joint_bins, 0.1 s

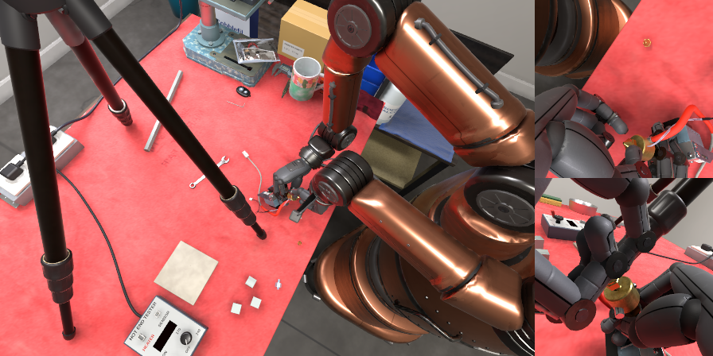R joints 106 47 0 125 -81 -69 26, 121 -476 814, 58 19 -79, 61 -74 28, 0, tips 12 44 101, 17 31 101, 4 29 97, -8 37 47. L joints -51 108 68 57 99 -71 19, 111 -452 861, -10 -70 -70, 9 -71 70, 7, tips 15 -25 91, 15 -54 92, 5 -37 62, -8 -34 55. Torso joints 141. Camera 358 -435 1466, -38 -15 -91, -49 87 6

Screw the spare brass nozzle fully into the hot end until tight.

128 128 128 128 128 128 128 0 128 128 128 128 128 128 128 128 128 128 128 128 128 130 131 124 132 128 131 23 128 128 128 128 128 128 128 128 128 128 128 128 128
